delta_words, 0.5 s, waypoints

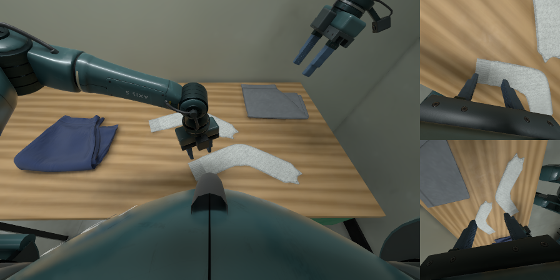R 256 214 431, -34 94 -4, 1 -4 -100, 60. L -32 428 291, 2 100 4, 91 -3 41, 51. Base. Head 0 52. Camera 1316, 0 78 62, 100 0 0

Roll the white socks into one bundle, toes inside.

R right 0 tipaway 0 L right 1 down 72 near 10 tipnear 2 ccw 3 tipleft 1 B500500500
